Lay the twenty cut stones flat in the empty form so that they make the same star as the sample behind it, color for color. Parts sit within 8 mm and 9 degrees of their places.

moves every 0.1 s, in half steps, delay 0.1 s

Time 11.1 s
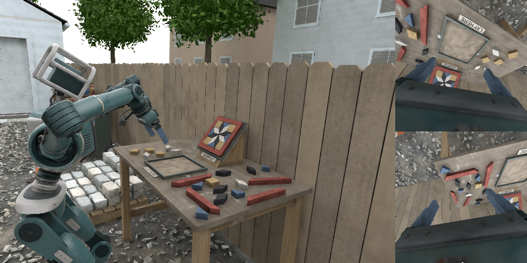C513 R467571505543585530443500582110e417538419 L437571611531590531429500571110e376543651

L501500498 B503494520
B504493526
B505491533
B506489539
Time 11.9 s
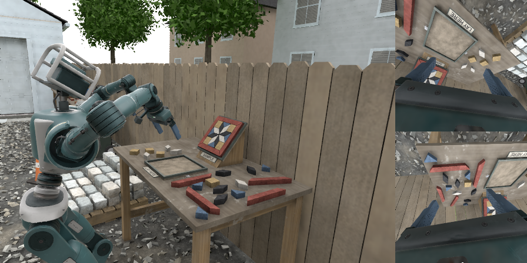C513 R476571522536585538427500569110e441538427 L425571620524590536417500555110e360543648

B511482566
B512481570
B513480574
B513479577
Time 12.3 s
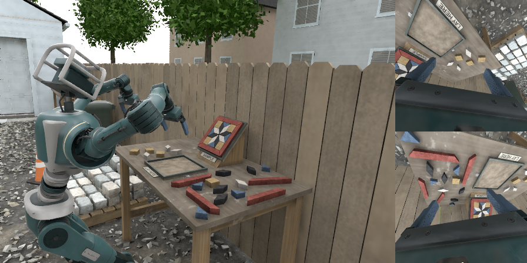C513 R482571545527585546414500550110e472538446 L410571628515590541406500535110e339543640

B513478580
B514477583
B514477584
B515477585
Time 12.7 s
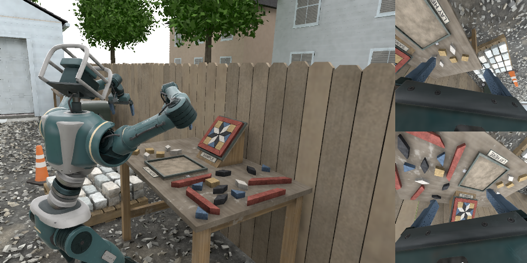C513 R483571569515585551404500528110e497538470 L393571632505590543401500511110e320543626

B515477586
B515477587
B514477586
B514477585
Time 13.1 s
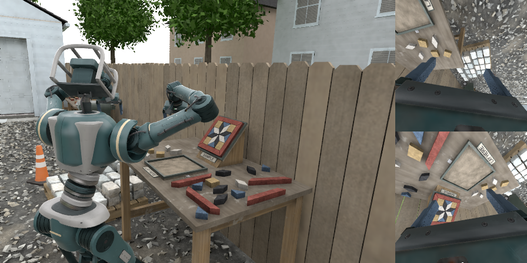C513 R478571591503585553400500506110e512538494 L376571632495590543401500489110e309543613

B514477584
B514478582
B513479579
B513479575
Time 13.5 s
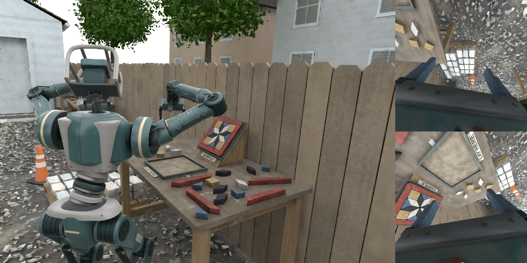C513 R466571615488585551402500478110e526538536 L356571627483590540408500462110e296543587

B512480572
B511481568
B510483564
B510484559
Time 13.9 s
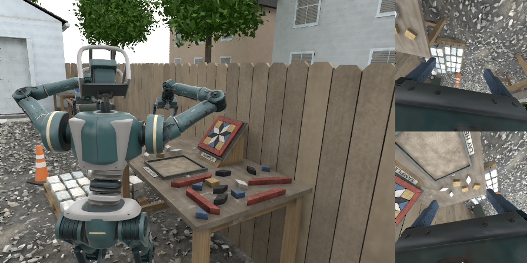C513 R453571631478585548409500459110e527538565 L343571620475590536417500444110e292543569

B509485554
B508487548
B506489542
B505490536
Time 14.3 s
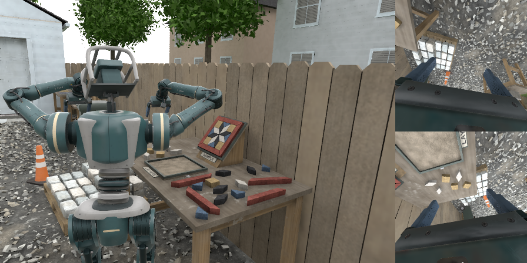C513 R441571640471585544416500446110e525538586 L334571614470590532427500432110e291543555

B505491530
B504493524
B503495517
B501498510
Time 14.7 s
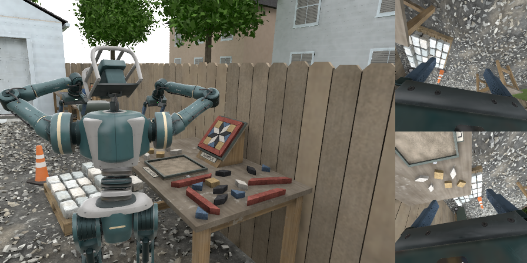C513 R435571645468585542420500440110e523538597 L331571610468590530432500427110e292543548

hold
hold
hold
hold
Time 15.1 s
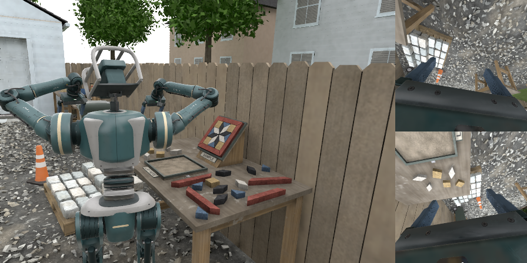C513 R435571645468585542421500439110e522538598 L330571609468590530432500426110e292543547

B499500502
B497497514
B493493531
B490490548
B488488558
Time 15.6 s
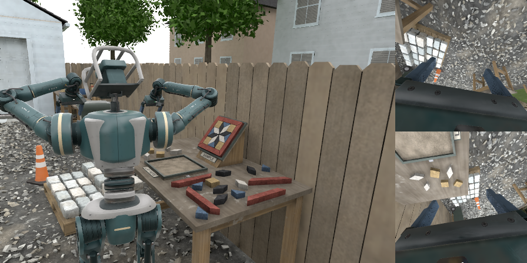C513 R431571644466585540423500436110e521538601 L328571605467590528435500424110e293543541

B487488560
B488489553
B492492539
B496496520
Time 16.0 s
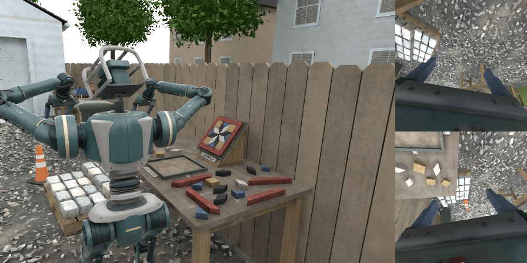C513 R417570641459585534436500423110e512538616 L323571584462590522450500413110e300543514

hold
hold
hold
hold
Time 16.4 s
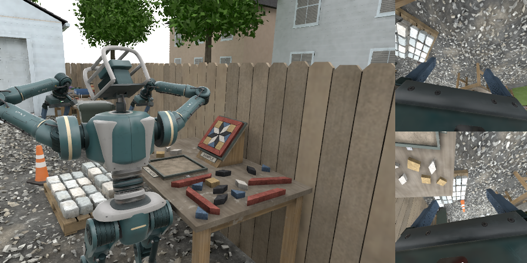C513 R415571641459585533438500422110e511538617 L322571582462590521452500412110e300543512

R519522495495514496500e506516505
R543546491494530492481e512532510
R564564488489544488500e520544511
R575574484486552489500e522544505
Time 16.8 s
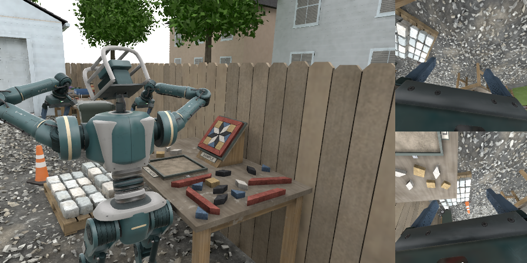C513 R419575640465587535430500429109e513541618 L322571582462590521452500412110e300543512

R581578483483556489500
R581576483482556488500
R582572482480556489500
R580570481481556492500
